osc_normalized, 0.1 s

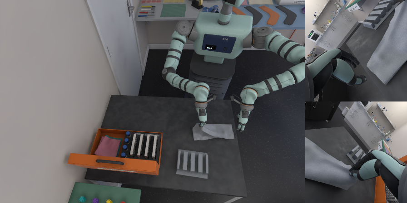R 591 8 104, 7 2 -100, 96 28 7, 0, tips 13 34 104, 17 39 104, 5 40 106. L 528 207 79, 2 0 -100, -99 -12 -2, 34, tips 13 -16 104, 17 -63 105, 4 -62 105. Base. Camera 1118 -35 1010, -54 -25 -80, -32 94 -8

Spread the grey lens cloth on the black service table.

[-0.013, -0.007, 0.007, 0.000, 0.000, 0.000, 0.99, 0.000, 0.000, 0.000, 0.000, 0.000, 0.000, 0.000, 0.000, 0.000, 0.000, 0.000, 0.000, 0.000, 0.000, 0.000, 0.14, 0.000, 0.000, 0.000, 0.000, 0.000, 0.000, 0.000, 0.000, 0.000, 0.000, 0.000, 0.000]
